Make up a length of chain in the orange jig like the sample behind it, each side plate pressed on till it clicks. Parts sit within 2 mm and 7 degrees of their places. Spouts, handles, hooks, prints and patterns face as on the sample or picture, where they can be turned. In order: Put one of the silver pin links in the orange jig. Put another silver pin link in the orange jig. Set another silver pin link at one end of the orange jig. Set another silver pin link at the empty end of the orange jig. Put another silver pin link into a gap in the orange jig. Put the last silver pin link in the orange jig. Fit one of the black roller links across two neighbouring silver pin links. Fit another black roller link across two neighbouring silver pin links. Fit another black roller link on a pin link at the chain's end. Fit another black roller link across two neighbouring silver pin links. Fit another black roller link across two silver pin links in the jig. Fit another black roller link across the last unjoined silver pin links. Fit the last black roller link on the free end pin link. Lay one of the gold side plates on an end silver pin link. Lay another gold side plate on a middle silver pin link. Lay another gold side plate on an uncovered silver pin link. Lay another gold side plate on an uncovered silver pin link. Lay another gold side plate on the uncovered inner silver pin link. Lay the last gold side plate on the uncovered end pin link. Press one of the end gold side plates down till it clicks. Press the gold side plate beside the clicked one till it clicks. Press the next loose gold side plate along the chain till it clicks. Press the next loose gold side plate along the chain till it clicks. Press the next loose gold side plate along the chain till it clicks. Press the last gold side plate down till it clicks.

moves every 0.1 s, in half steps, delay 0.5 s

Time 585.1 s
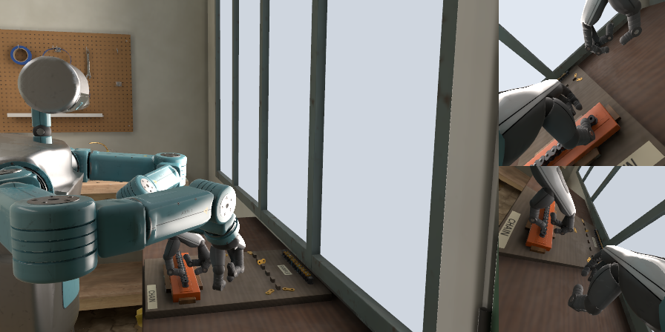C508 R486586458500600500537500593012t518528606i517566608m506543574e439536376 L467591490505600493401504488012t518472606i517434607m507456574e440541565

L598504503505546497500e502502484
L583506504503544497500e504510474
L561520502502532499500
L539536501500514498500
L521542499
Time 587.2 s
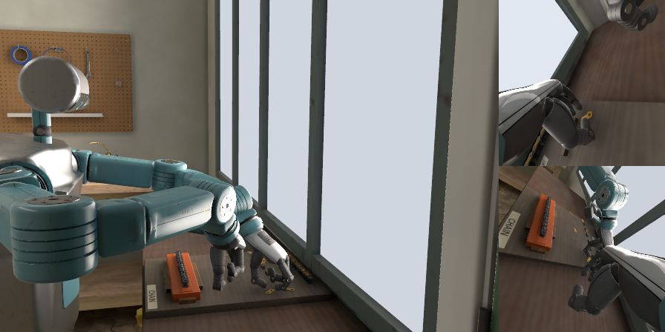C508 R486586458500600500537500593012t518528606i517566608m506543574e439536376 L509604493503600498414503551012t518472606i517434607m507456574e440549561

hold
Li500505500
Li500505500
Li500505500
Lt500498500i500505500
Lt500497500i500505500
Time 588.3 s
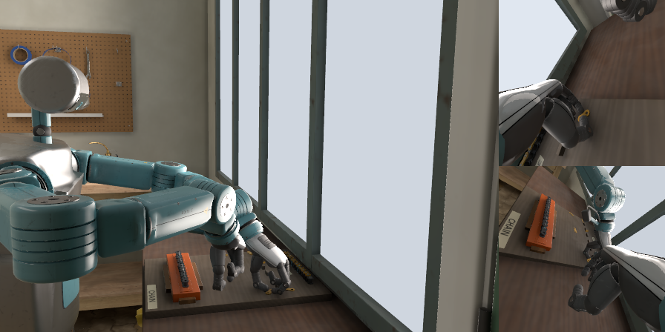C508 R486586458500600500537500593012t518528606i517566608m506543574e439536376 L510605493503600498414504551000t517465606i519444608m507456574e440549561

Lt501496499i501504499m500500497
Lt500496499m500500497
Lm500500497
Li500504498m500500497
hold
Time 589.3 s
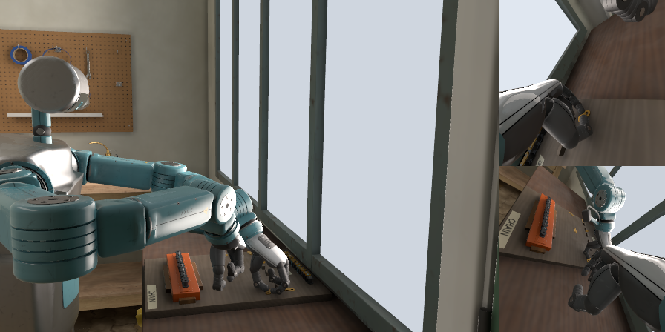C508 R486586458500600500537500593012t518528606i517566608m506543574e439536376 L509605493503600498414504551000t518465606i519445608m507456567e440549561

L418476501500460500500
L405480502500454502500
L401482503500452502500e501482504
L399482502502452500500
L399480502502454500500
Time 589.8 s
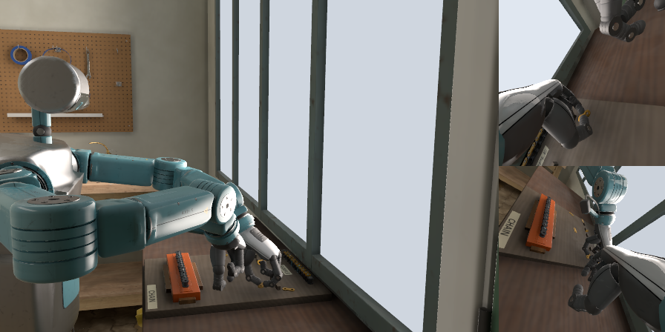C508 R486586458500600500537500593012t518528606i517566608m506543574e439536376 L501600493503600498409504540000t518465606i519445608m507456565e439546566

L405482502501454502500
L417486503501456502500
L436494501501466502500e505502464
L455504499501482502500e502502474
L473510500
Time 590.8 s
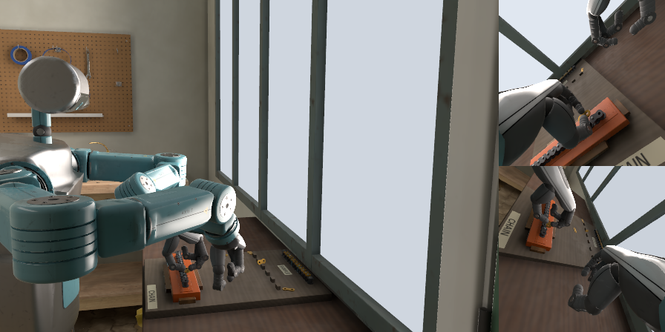C508 R486586458500600500537500593012t518528606i517566608m506543574e439536376 L460593495504600501403504475000t518465606i519445608m507456565e440544561

L500500500500502502500
L500500498499504504500
L502502499499504504500
L502504499
L500504500500500502500
L500504500
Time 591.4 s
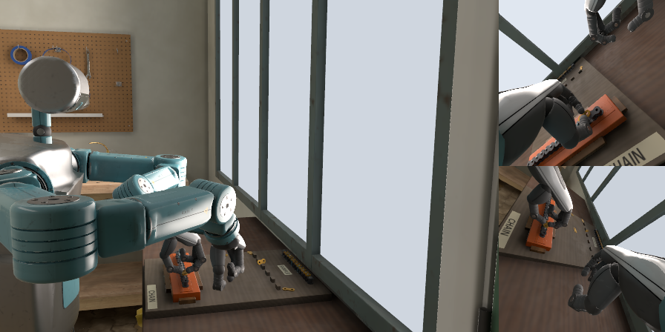C508 R486586458500600500537500593012t518528606i517566608m506543574e439536376 L460594494503600500403503475000t518465606i519445608m507456565e440544561

L500506500
L500506500
L500504500
hold
hold
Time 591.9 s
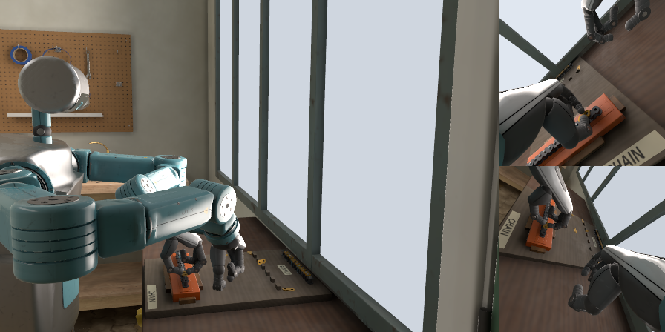C508 R486586458500600500537500593012t518528606i517566608m506543574e439536376 L460595494500600500403500476000t518465606i519445608m507456565e440545562

hold
Lt500498499i500502499
Lt500499500i500501500
Lt500501500i500499500
Lt500502500i500498500
Lt500503500i500497500
Lt500507501i499491500m500501504
Li499491500m500500506
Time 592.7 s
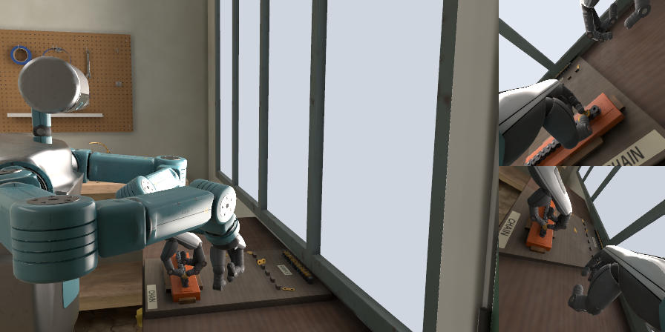C508 R486586458500600500537500593012t518528606i517566608m506543574e439536376 L460596494500600500403500476000t518465607i519445608m507456565e440545562

Lt500503500m499500506
Lt500500499m499500505
hold
Lm500500502
hold
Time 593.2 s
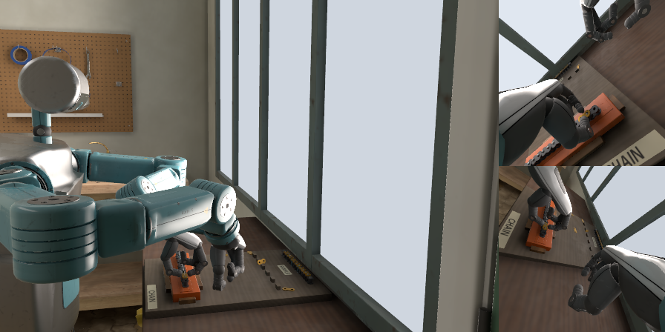C508 R486586458500600500537500593012t518528606i517566608m506543574e439536376 L460596494500600500403500476010t518472607i518437608m507457569e440545562

L501496502
L505486505e501478506
L518484521500498498500e500462518
L537492544500494498500e496468540
L554502565500490500500e491486553
L564508575500488500500
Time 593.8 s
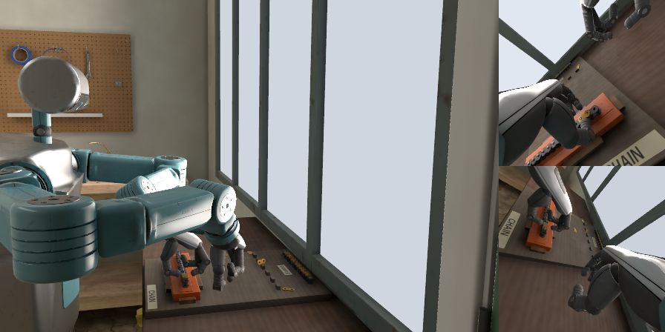C508 R486586458500600500537500593012t518528606i517566608m506543574e439536376 L460596494500600500403500476011t518472606i518434608m506457574e440545562

L568512578500490498500
L569516580501490496500
L564516575501490496500
L556514565500490498500
L544514550500492498500
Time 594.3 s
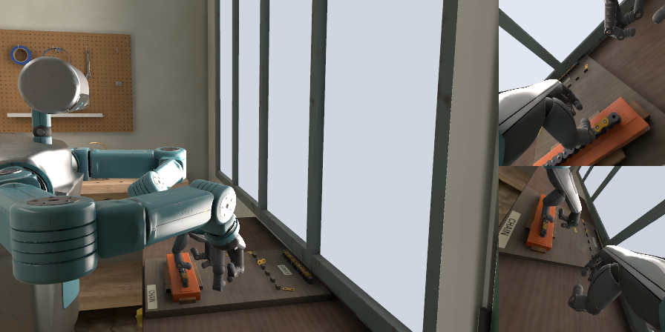C508 R486586458500600500537500593012t518528606i517566608m506543574e439536376 L469594505501600500404501471011t518472606i518434608m506457574e439539572

L527516531
L513514515
hold
hold
hold
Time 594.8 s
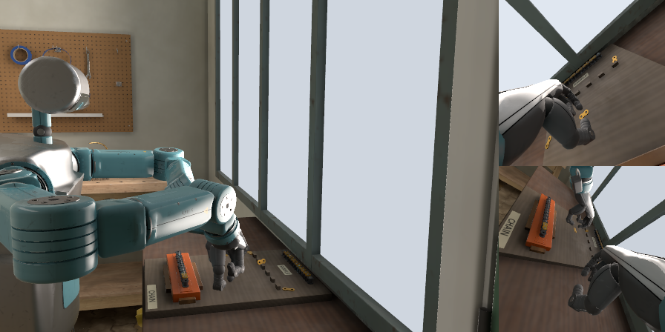C508 R486586458500600500537500593012t518528606i517566608m506543574e439536376 L487598525503600501407503462011t518472606i518434608m506457574e435542583

L500500500
hold
L500506500
L500512500
L498518500
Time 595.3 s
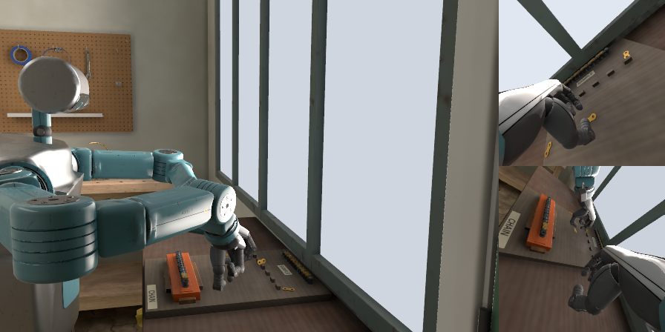C508 R486586458500600500537500593012t518528606i517566608m506543574e439536376 L488600527503600501408503462011t518472606i518434608m506457574e434543584

L498522500
L500520500
L500516500
hold
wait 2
Lt500495501i500505500
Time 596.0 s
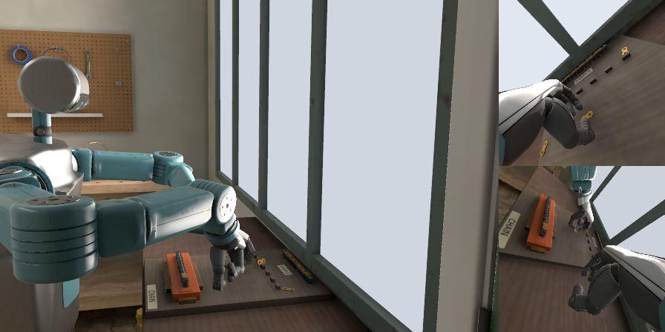C508 R486586458500600500537500593012t518528606i517566608m506543574e439536376 L488605527503600501408503462011t518472606i518434608m506457574e434546584

hold
Lt500496500i500505500
Li501505500
Lt500498500i501505500
L500502500t500498500i501505500
Lt500497500i500505500
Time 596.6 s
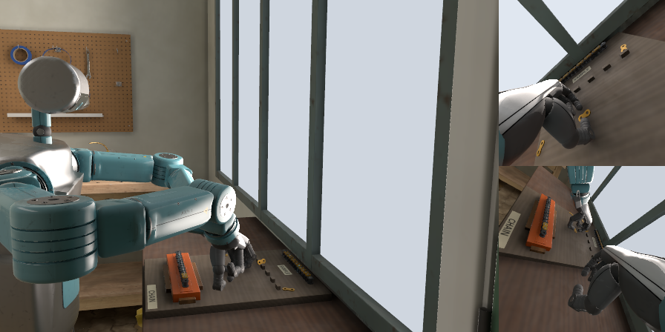C508 R486586458500600500537500593012t518528606i517566608m506543574e439536376 L488605527504600501408504462006t517468607i518438608m506457574e434546584

Lt500497500i500505500
Lt500497500i500505500
Lt500500499i500501499
Lt501498497i501503497m500500498
Lm500500497
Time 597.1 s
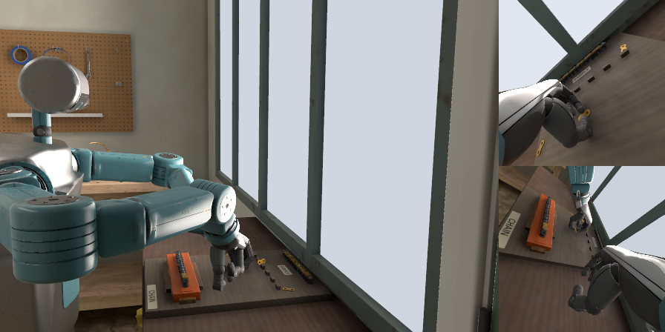C508 R486586458500600500537500593012t518528606i517566608m506543574e439536376 L488605527504600501408504462000t517465606i519445608m506457574e434546584

Lt501496498i501504498m500500497
L500500500t500497499m500500497
Lm500500497
Lm500500497
hold
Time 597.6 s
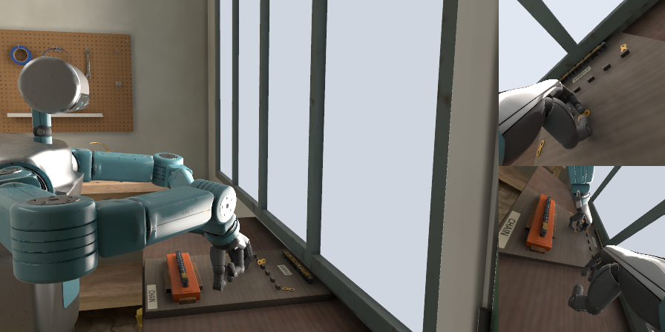C508 R486586458500600500537500593012t518528606i517566608m506543574e439536376 L488605527504600501408504462000t518465606i519445608m506457572e434546584

L498494500m500500497
L494482499
L477470494500502500500
L448466485502506500500m500499498
L421466477501508502500e498480508
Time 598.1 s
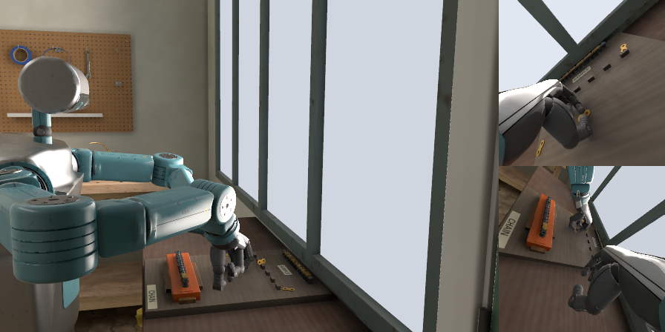C508 R486586458500600500537500593012t518528606i517566608m506543574e439536376 L488605527503600501408503462000t518465606i519445608m506457568e434546584

L406468473501510502500e499480506
L402470472500512502500e500486500
L404474473500512502500e504484493
L419484478501510502500e508472485
L444496484e508474483
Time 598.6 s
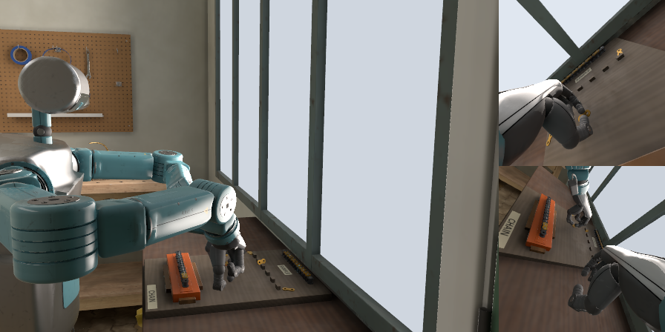C508 R486586458500600500537500593012t518528606i517566608m506543574e439536376 L478598524503600501406503465000t518466606i519445608m506456564e434543585

L469506491e505488487
L486508497500502502500
L496506499
hold
hold
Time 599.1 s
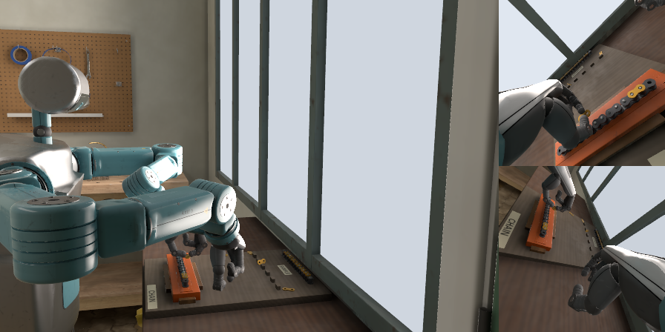C508 R486586458500600500537500593012t518528606i517566608m506543574e439536376 L456593518503600501404503474000t518466606i519445608m506455564e435537584

hold
L502500500500500502500
L502502500499500506500
L502504500496502507500
L502504500
L501504502
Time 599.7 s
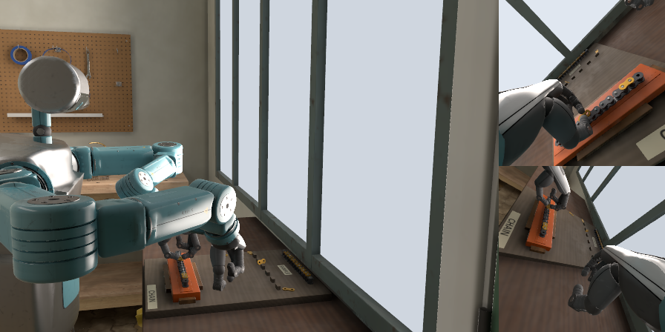C508 R486586458500600500537500593012t518528606i517566608m506543574e439536376 L454594518502600501403502475000t518466606i519445608m506455564e435537583

L500506500
hold
L500506500
hold
hold
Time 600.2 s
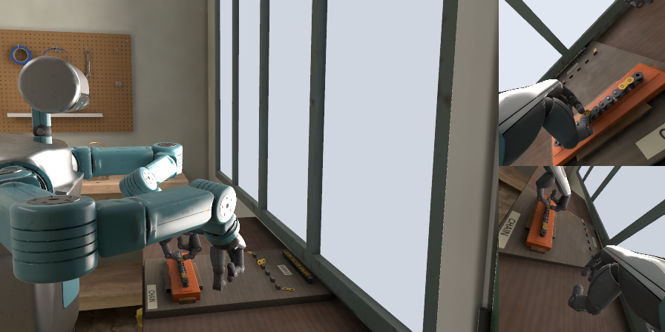C508 R486586458500600500537500593012t518528606i517566608m506543574e439536376 L455595518498600499403498476000t518466606i519445608m506455564e434538585

hold
Lt500498499i500502499
Lt501500500i500501500
Lt500501500i500499500
Lt500502500i500498500
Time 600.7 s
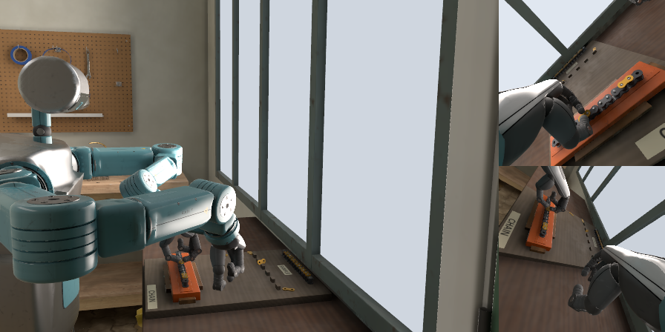C508 R486586458500600500537500593012t518528606i517566608m506543574e439536376 L455596518498600499403498476000t518466606i519445608m506455564e434539585

Lt500503500i500497500
Lt499507501i499490500m500501504
Lt499505501m500500506
Lt500502500m500500506
Lt500500499i499498500m500500506
hold
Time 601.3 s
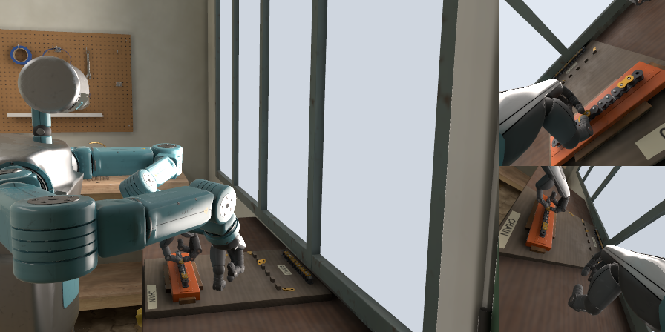C508 R486586458500600500537500593012t518528606i517566608m506543574e439536376 L455596518498600499403498476003t518468606i519444608m506456564e434539585

hold
Lm500500501
L502496500m500500501
L503486505
L516482518502498500500
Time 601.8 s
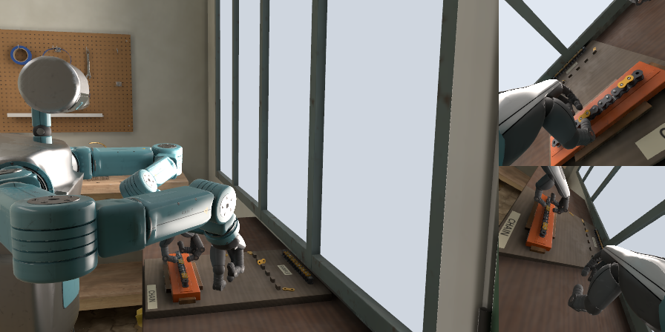C508 R486586458500600500537500593012t518528606i517566608m506543574e439536376 L455596518498600499403498476012t518472606i518435608m506456572e434539585

L538488538502496499500
L557498555500494498500
L564506567499492498500
L569508572500492498500e470498546
L571510573501492496500e474496539
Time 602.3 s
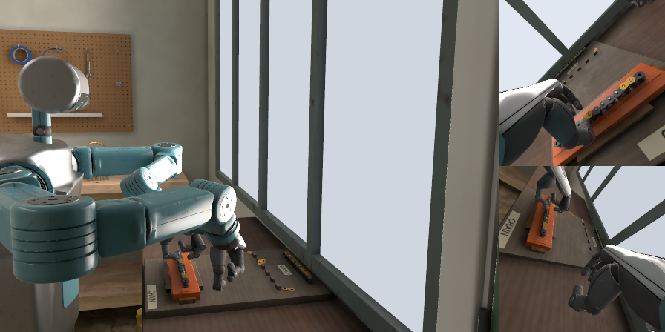C508 R486586458500600500537500593012t518528606i517566608m506543574e439536376 L456594519498600500403498475012t518472606i517435608m506457574e433537586

L571508573501492496500e476500533
L571510573500492498500e479506528
L569510570501494496500e483504521
L569510570501494496500
L566508567501492496500
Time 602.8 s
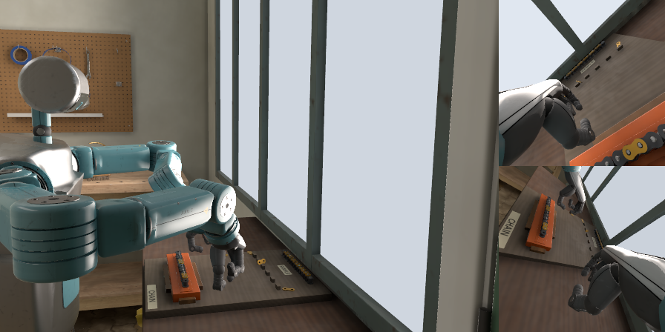C508 R486586458500600500537500593012t518528606i517566608m506543574e439536376 L473595536500600500405500469012t518472606i517435608m506456574e426537598

L556510559500492498500
L542512541500496498500
L525514525
L511512513
hold
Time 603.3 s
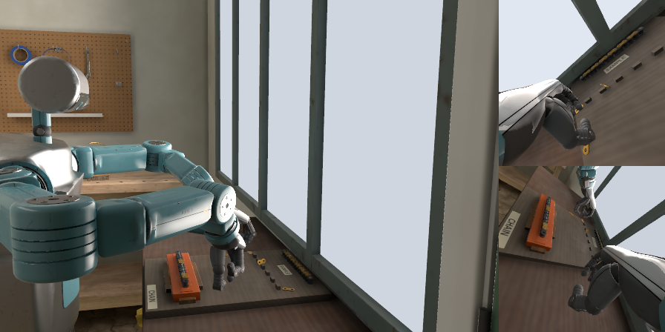C508 R486586458500600500537500593012t518528606i517566608m506543574e439536376 L492597555502600501407502462012t518472606i517435608m506456574e422538603

hold
L500500498
hold
L500504500
L500508500
